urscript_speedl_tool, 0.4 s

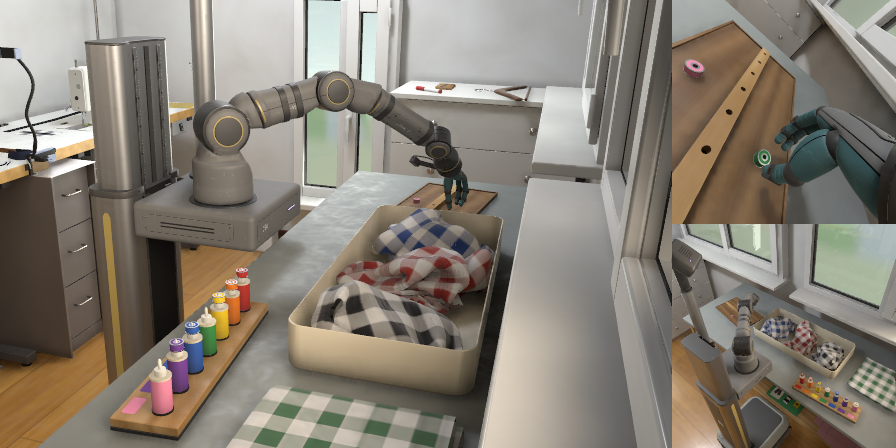R 327 534 1760, 3 100 4, 69 -5 72, 29, tips 13 19 105, 20 60 105, 6 60 105. Base. Camera 580, 1 32 95, 100 -2 0

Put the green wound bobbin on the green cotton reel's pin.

speedl(in_tool([0.000, 0.001, 0.000, 0.00, 0.00, 0.00]), a=5)
rq_move(164)
set_thumb([0.000, 0.000, 0.000])
set_index([0.000, 0.000, 0.000])
set_middle([0.000, 0.000, 0.000])
set_base([0.000, 0.000, 0.000])
